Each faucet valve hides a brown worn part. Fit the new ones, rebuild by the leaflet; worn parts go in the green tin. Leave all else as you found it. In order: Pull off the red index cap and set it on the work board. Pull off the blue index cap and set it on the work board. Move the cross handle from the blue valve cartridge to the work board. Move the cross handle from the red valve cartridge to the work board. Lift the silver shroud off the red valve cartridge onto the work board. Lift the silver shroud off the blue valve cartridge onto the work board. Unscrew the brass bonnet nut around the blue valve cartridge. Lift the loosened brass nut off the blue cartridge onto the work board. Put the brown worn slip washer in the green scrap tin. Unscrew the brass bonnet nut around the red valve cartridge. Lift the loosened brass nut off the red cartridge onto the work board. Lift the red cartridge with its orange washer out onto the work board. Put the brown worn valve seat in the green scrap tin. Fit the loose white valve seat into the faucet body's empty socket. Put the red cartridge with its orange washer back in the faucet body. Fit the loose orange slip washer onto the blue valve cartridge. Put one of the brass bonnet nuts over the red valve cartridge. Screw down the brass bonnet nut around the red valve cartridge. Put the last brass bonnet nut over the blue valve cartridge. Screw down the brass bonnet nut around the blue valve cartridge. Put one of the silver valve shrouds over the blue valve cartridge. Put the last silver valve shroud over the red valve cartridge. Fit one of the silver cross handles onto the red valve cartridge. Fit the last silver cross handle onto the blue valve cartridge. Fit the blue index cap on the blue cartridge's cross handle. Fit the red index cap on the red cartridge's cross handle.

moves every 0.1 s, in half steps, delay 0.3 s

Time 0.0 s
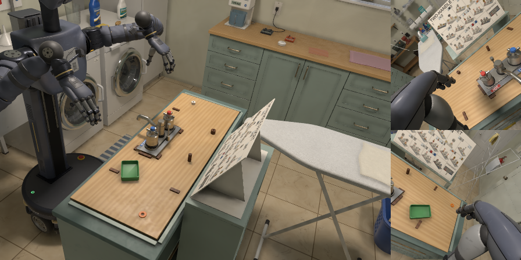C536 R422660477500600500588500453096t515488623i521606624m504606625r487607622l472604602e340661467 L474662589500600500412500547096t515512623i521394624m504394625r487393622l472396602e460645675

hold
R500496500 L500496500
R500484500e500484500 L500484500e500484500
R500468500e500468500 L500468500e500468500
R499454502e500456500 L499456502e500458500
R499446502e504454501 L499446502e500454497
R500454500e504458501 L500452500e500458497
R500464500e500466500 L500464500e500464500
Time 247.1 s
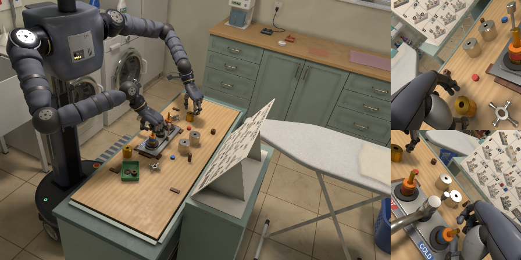C536 R477702521499600500600501495021t516522607i517571608m506543574r490540565l479539558e390668473 L519717587500600500434500575052t515487624i524419625m506420626r490460566l479461559e475651679

R453434436500516500500e457474464 L498510499t500489500i500511500m500506500
R448438430500514500500e448474462 Lt500499499i500501499
R445446427502512501500e441472462 L498504499t502491498i499504499m500505498r500500499l500500499
R445448424500512500500e435468463 Lt503483496i499508498m500509497r500500497l500500497
R443448423500512500500e432468467 Lt503478495i499511498m500511496
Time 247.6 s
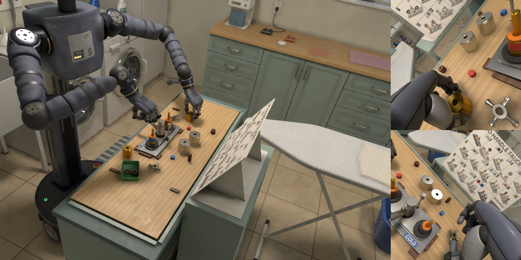C536 R469686510499600500599501483021t516522607i517571608m506544574r490540566l478538559e386661467 L519722587500600500434500575035t514479625i524429626m506429626r490460566l479461559e475653678

R443452423500510500500 Lr500500497
R443456420502510501500 Lt503477494i498511497m500511496r500500497l501499498
R443458420499512502500 Ll501499498
R441460419499512502500 Lr500500497l501499498
R441464419500512500500 Lr500500497l500500498
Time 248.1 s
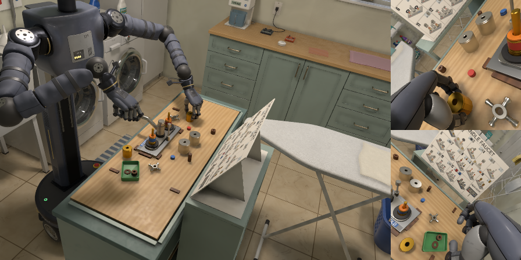C536 R453671487500600501596500472021t516522607i517571608m506544574r490540566l478538559e364651456 L519722587500600500434500575033t514479624i524430625m506431625r490460562l479461556e475653678

R440472418500516500500
R442482422500518500500 Lr500499497l500500498
R454498439500518500500
R471514460500516500500
R487514480500510500500 Lr500499499l500499499
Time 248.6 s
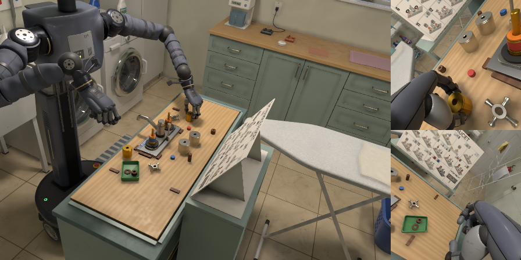C536 R437663466500600500591500460021t516522607i517571608m506544574r490540566l478538559e343644454 L519722587500600500434500575033t515478624i523430625m506431625r490460558l479460553e475653678

R496506495
hold
R500500500 Lr499499499l500499499
L500498500
L497478498500496500500
L492454491500492500500
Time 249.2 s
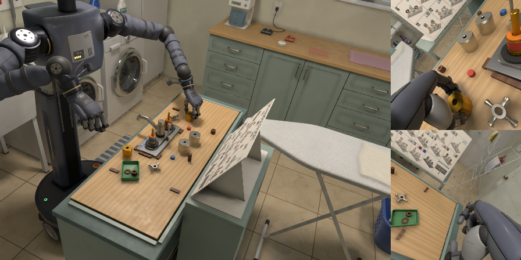C536 R433665461500600500588500453021t516522607i517571608m506544574r490540566l478538559e337643454 L519722587500600500434500575033t515478624i523430625m506431625r490458557l478459551e475653678

L481430475501488498500
L466418459501484498500
L452416445500482500500
L447420438500482500500e531502453
L443428433500482500500
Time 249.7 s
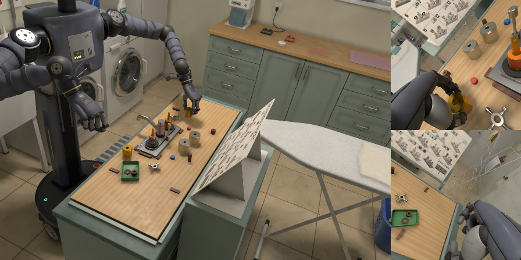C536 R433664461500600500588500453021t516522607i517571608m506544574r490540566l478538559e337643454 L514709582500600500428500569033t516478624i523430625m506431625r490457556l478458551e477651676

L440436431500482500500
L437448428502482501500
L440462431502480501500
L455490447500480500500
L472514468500482500500
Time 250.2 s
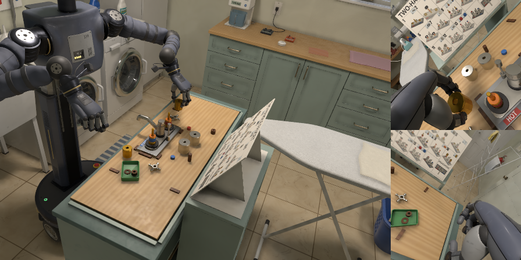C536 R433664461500600500588500453021t516522607i517571608m506544574r490540566l478538559e337643454 L501693566500600500418500558033t516478624i523430625m506431625r490457556l478458551e484654664

L485518486
L494508498500496500500
hold
L500498500
hold
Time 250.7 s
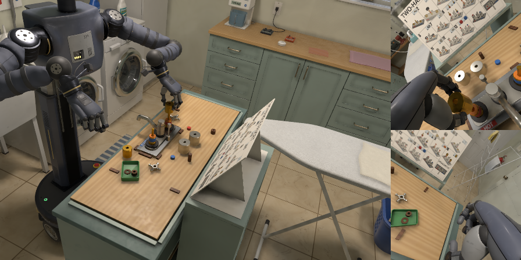C536 R433664461500600500588500453021t516522607i517571608m506544574r490540566l478538559e337643454 L492692556500600500411500545033t516478624i523430625m506431625r490457556l478458551e488660645

Lt501478494r500499500
hold
L500498500
hold
hold
hold
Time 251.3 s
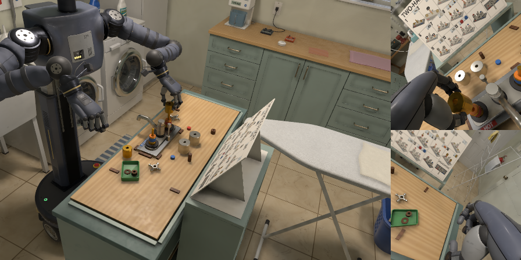C536 R433665461500600500588500453021t516522607i517571608m506544574r490540566l478538559e337643454 L492692556500600500411500545033t516478624i523430625m506431625r490457556l478458551e488660645

L500502503
L499506504
L499516504
L499526502
L500540500
L500554500
L500562500e490518510
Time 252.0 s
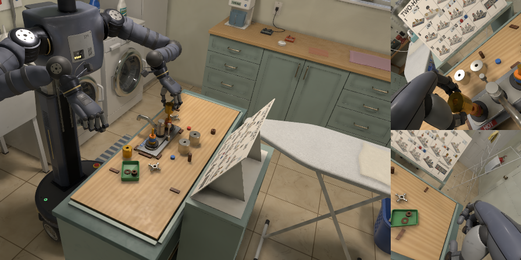C536 R433665461500600500588500453021t516522607i517571608m506544574r490540566l478538559e337643454 L492694557500600500411500545033t516478624i523430625m506431625r490457556l478458550e487661646

L500562500
L499548502t500478494i499512497
L499530502
L500514500
hold
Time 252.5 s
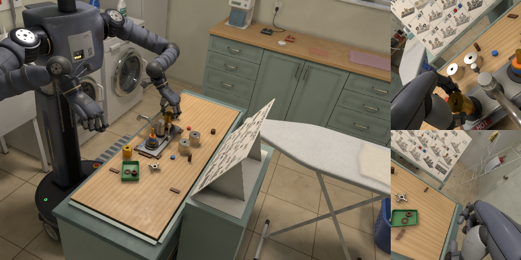C536 R433664461500600500588500453021t516522607i517571608m506544574r490540566l478538559e337643454 L492709557500600500411500545033t516478624i523430625m506431625r490457556l478458550e484666648

hold
hold
L498502499502516501500
L498504499502538501500
L498504499500566500500
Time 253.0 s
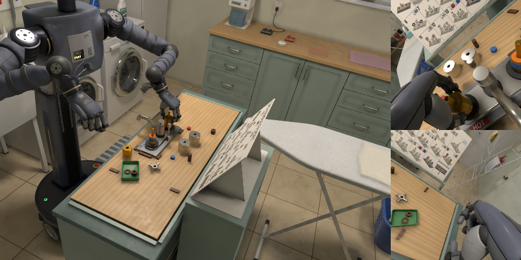C536 R433664461500600500588500453021t516522607i517571608m506544574r490540566l478538559e337643454 L492711557500600500411500545033t514478624i524430625m506431625r490457556l478458550e484667648

L497504500499588502500
L497504500500594503500e506448545
L497504500500592503500
L497504500499586502500t503478495m500511497e511456509
L499504502499582502500
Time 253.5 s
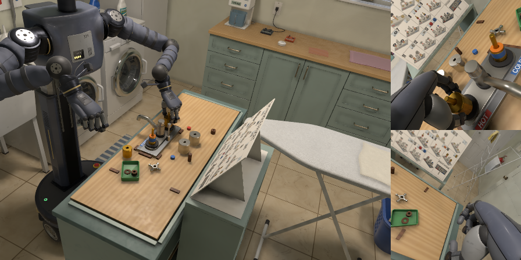C536 R433664461500600500588500453021t516522607i517571608m506544574r490540566l478538559e337643454 L492711557500600501438500578033t514478624i524430625m506431625r490457556l478458550e484661656

L499504502499580502500
L499504502499584502500
L499504502500586500500
L499504502502592501500
L499504502502598501500
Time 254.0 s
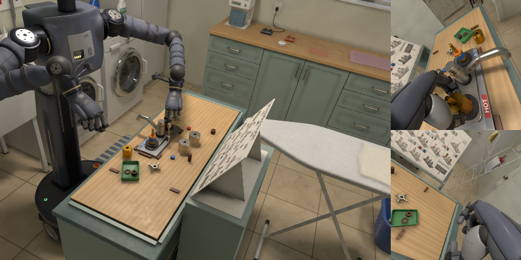C536 R433665461500600500588500453021t516522607i517571608m506544574r490540566l478538559e337643454 L492711556500600500518500598033t515478624i524430625m506431625r490457556l478458550e487652656

L499504502500604503500
L499504502500604503500t502479495i499511498m500510497
L499502502502580501500t501490498i499505499m500505499e509498423
L500502503500544500500t500501500i499500500m500499500
L500504503500492500500t499502500i500498500m500498500
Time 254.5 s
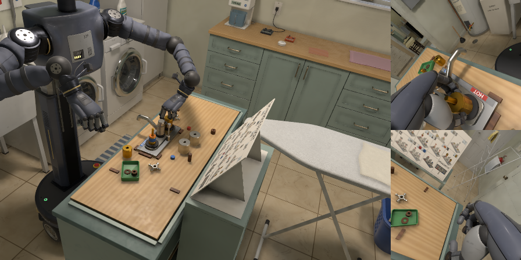C536 R433665461500600500588500453021t516522607i517571608m506544574r490540566l478538559e337643454 L492711556500600500587500550033t515478624i524430625m506431625r490457556l478458550e491655636

L500504503500440500500t499503500i500497500m500497500
L500500503500408500500t500503500i500496500m500496500e491498584
L499498504500400500500t500504500i500496500m500494500r500502502l500501502
L499498502500402500500t500502500r500501503l500501503
L498498499500406500500m500498500r500502507l501502506e486482570
